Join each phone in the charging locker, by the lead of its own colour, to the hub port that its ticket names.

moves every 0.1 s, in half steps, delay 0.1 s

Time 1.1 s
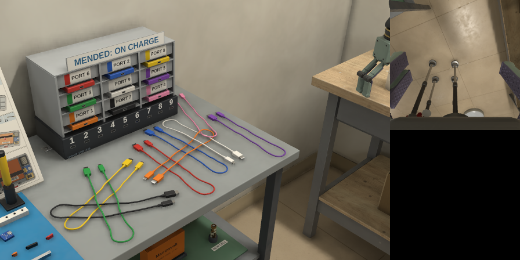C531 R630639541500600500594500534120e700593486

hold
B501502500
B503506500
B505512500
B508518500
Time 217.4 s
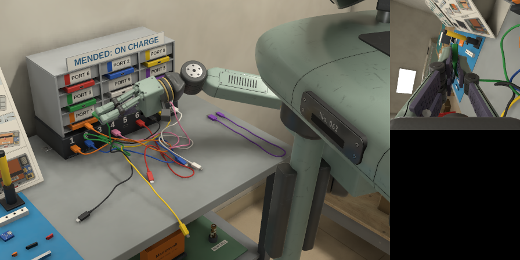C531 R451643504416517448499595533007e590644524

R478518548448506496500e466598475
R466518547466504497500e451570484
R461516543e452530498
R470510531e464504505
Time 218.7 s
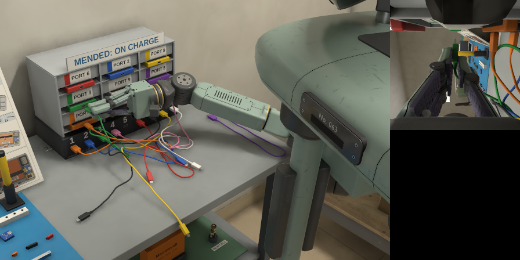C531 R442647517414503448502600502007e579662521

Re511448515
Re507464509
hold
hold
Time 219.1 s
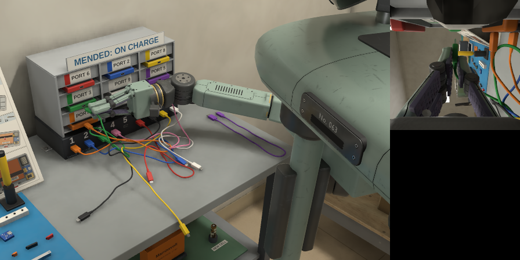C531 R443647517414503448502600502007e582652524

R498498502
R498498504
R498498504e494510498
R498498502e494518496
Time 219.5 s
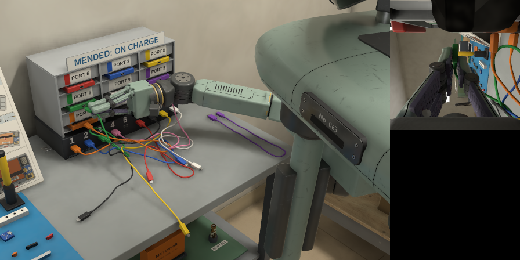C531 R442647518414503448502600502007e581652524

Re498514496
hold
hold
hold
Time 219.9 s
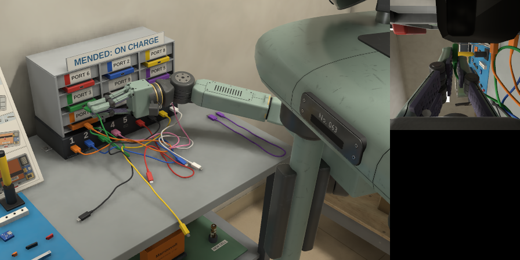C531 R442647518414503448502600502007e581654524

hold
R496500504
R493500507
R493500507e488514497
R495500506e488520495
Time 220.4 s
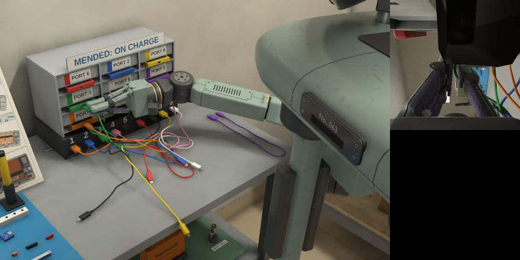C531 R441647519414503448502600502007e580654524

R495500506e488516497
R491500509e490514497
R489500511e488512497
R487500513e486512497
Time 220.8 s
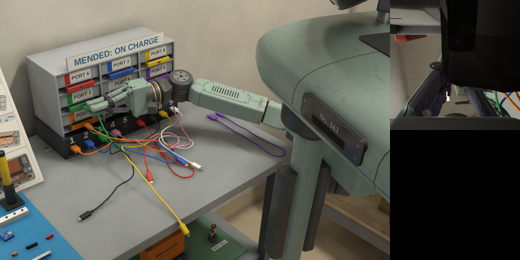C531 R441647519415503447502600502007e578658523

R483500515e484512497
R481500518e484512497
R498502500500502500500e504498500
R498502500500506502500
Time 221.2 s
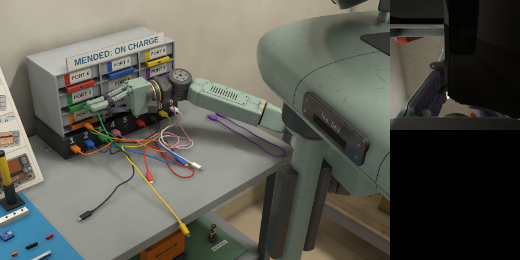C531 R441647520416503445503600502007e576660522

hold
R498500502500502500500
hold
hold
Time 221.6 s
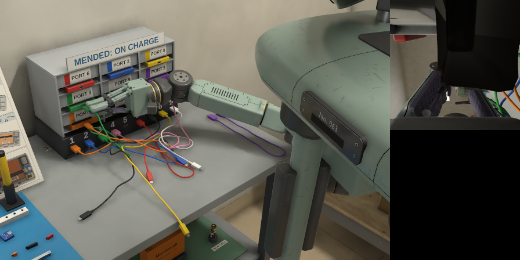C531 R441647519415503447502600502007e577660522

R500498502500504502500
R502498500e504512496
Re500518494
R504498500
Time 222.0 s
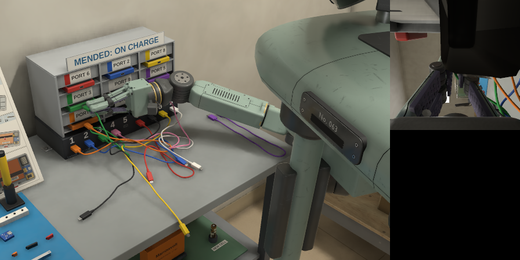C531 R441647519414502449502600502007e578661522

R502498500
hold
hold
hold
Re507478507
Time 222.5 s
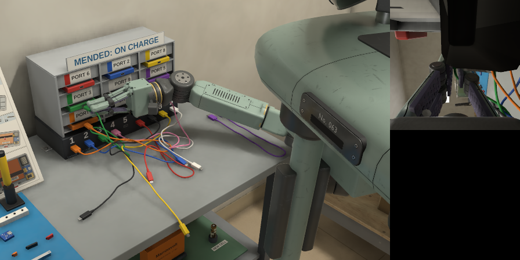C531 R441647519414503448502600502007e578663521

Re511460513
Re511452515
Re509460511
R500498500500500500500
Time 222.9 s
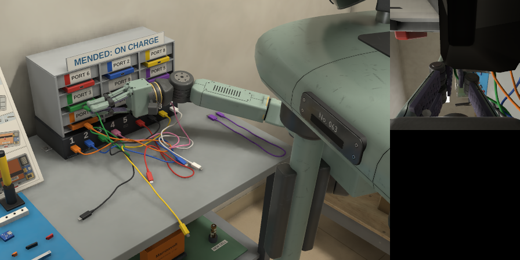C531 R441647519414503448502600502007e579656523

hold
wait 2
R498500502
R496500504e494516496
R495500506e490518497
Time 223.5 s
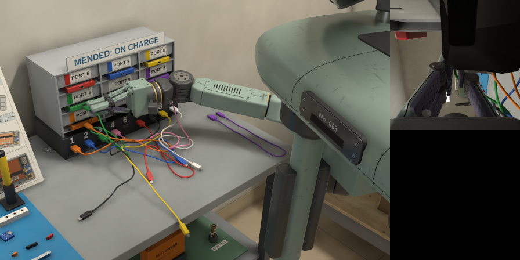C531 R441647519414503448502600502007e580653524

R493500509e488516497
R491500511e488514497
R487500513e486514497
R485500517e486512497
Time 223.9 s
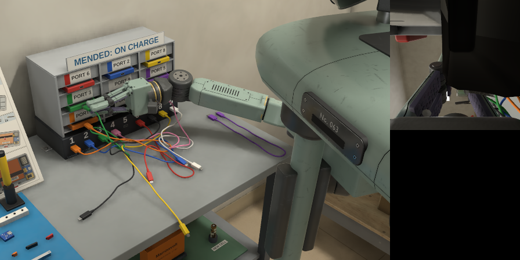C531 R441647520415503447502600502007e578656523

R483500517e486512497
R483500517
R498502500500502500500e502496502
hold
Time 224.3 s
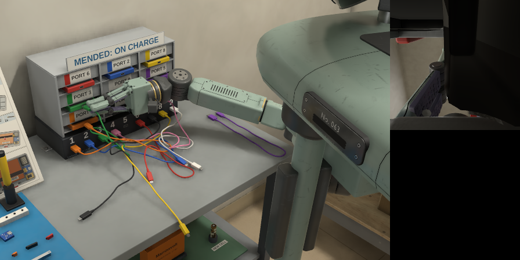C531 R441647520416503445503600502007e576658523

hold
hold
hold
R496502502500500500500
R498502500
